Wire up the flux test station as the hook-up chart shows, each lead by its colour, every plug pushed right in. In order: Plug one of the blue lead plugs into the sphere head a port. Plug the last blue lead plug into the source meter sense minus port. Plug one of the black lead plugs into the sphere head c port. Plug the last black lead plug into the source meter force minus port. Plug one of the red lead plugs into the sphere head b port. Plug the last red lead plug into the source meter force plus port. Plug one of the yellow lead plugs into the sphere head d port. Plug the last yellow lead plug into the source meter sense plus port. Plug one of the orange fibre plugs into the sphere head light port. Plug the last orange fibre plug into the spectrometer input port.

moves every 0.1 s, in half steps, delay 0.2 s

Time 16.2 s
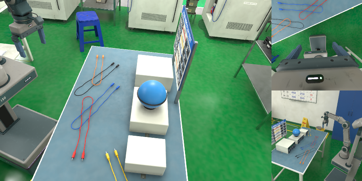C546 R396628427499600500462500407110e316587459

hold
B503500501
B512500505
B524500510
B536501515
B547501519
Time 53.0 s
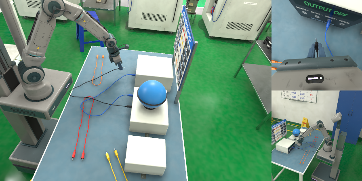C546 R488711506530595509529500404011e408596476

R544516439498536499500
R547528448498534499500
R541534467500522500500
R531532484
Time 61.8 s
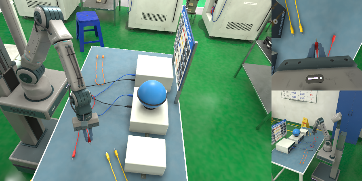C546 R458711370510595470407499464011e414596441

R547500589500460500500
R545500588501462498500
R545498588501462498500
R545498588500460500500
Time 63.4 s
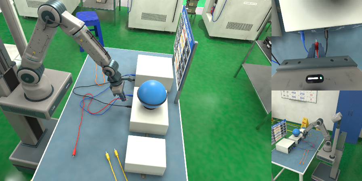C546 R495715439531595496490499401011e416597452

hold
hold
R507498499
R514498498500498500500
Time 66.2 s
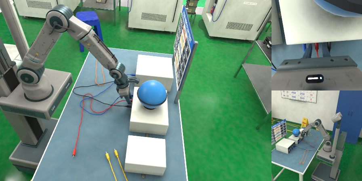C546 R505718439532595497493500400032e422601451

R454454463500524500500
R445468445500532500500
R442488433499536502500e468484506
R445500427501538503500e478490504
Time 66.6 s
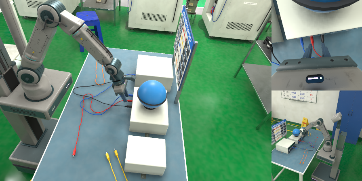C546 R498709434531595494481500402032e415596452

R445502427500538500500
R443502426500536500500
R442502428499536502500
R443502426499538502500
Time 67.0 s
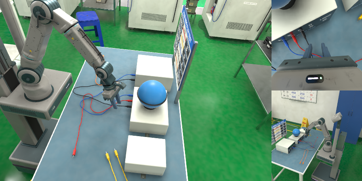C546 R486708419528595486456500410032e409593452

R442504428499538502500
R443504426500538500500
R443502426500538500500
R442502428499538502500
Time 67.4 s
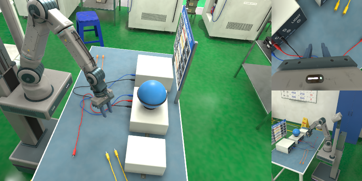C546 R474709403523595479433499426032e406592450

R442502428501538503500
R444504429501538503500
R443502426500538500500
R442502428498536499500
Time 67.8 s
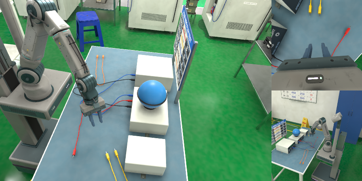C546 R462709388515595474415499447032e406592448

R441502430500536500500
R441504430499538502500
R444506429499538502500
R446518434500536500500
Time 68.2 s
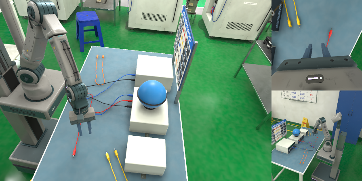C546 R450709373508595471404499471032e408593444

R452530440500534500500
R470540462500522500500
R488540485499510502500
R495526497
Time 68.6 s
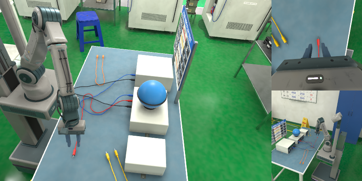C546 R440714360500595470400499497032e414597438

R500510500
hold
hold
R500518500501498498500
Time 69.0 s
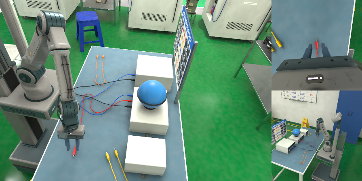C546 R439719359499595469400498499032e417600435

R500536500
R499542497
R500536500
R499520502
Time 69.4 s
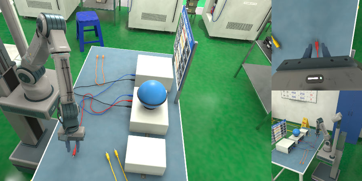C546 R439724359499595470400499498032e418601432

hold
hold
hold
hold
R501500498498500499468
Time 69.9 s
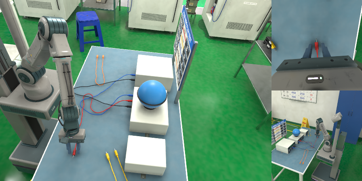C546 R439727359500595470400499498032e420603430

hold
R500500500
hold
R500488500
R500468500500498500500
